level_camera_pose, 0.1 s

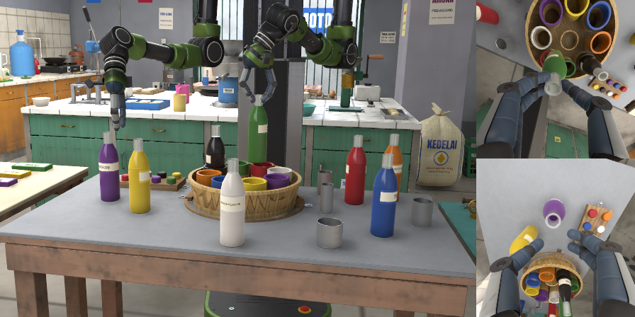R -339 225 1393, 1 100 0, -12 0 99, 36, tips 0 -27 145, 12 26 147, -12 26 147. L 59 153 1452, 1 100 0, -98 1 -19, 13, tips 0 15 145, 12 -16 146, -12 -16 146. Base. Camera 1210, 0 23 97, 100 -1 0
R415556598501600500488500599036t500500500i500500500m500500500 L515538613501600500402501481013t500500500i500500500m500500500 B500500500

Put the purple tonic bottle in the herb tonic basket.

R408557597500600500494500600036i500501500 L503538620500600500400500492000t500486495i500511495m500512495
